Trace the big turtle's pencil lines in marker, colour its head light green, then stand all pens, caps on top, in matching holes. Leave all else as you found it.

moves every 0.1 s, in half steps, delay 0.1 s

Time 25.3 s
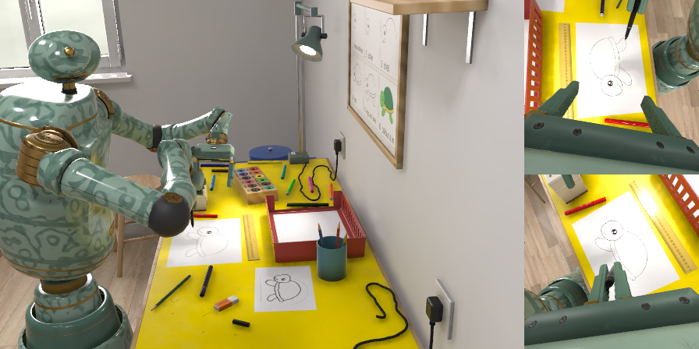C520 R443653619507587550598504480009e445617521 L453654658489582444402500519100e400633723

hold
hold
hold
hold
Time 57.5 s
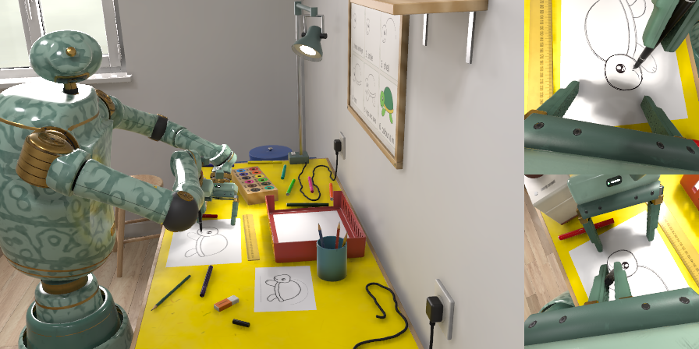C520 R445669647507587549598503480009e445626547 L454686658488582443402500520100e402624727

R495502507
R495502509
R495502511
R495502513
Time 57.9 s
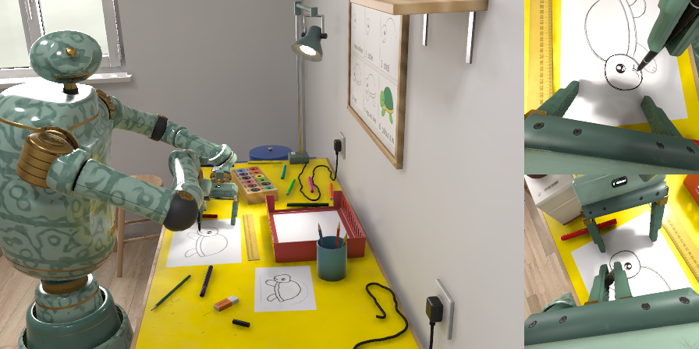C520 R444669648507587549598503480009e445626549 L454686658488582443402500520100e402624727

R497502510
R499502510
R501500510
R501494506
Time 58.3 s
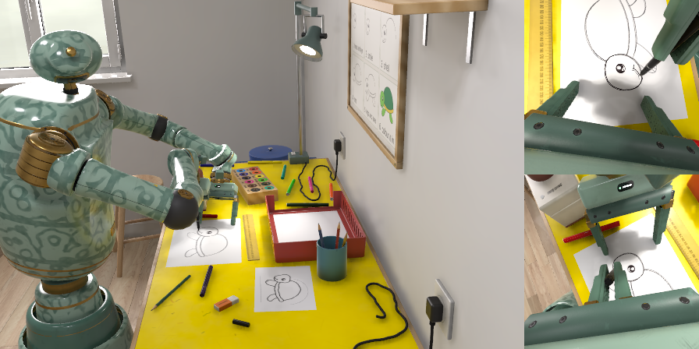C520 R443669650507587549598503480009e445626551 L454686658488582444402500520100e402624727

R502488500
R502490486
R503498474
R503502470
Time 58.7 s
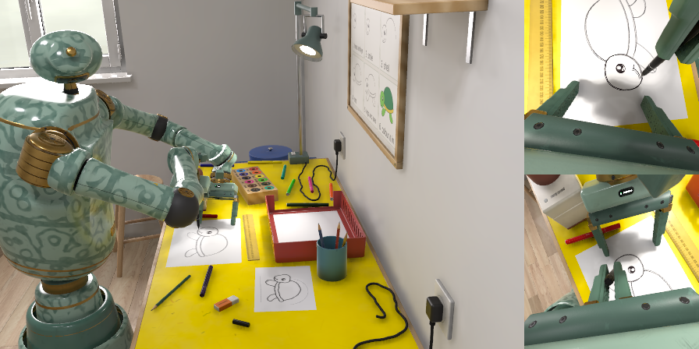C520 R443667649507587550598503480009e446626550 L454686658488582443402500520100e402624727

R501504472
R502508482
R501510494
R496508502
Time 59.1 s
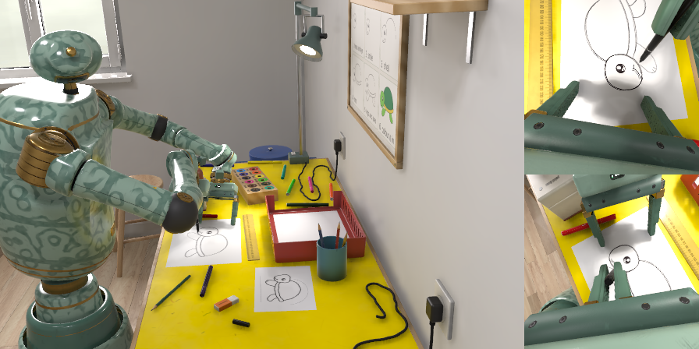C520 R443668644507586550598503480009e446626545 L454686658488582443402500520100e402624727

R492504505
R490502505
R491502507
R489502509
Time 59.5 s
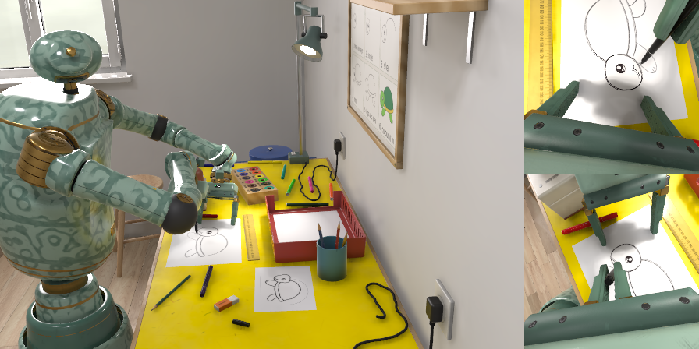C520 R442669644507587550598503480009e445627545 L454686658488582443402500520100e402624727

R489502511
R487502511
R489502509
R489502507
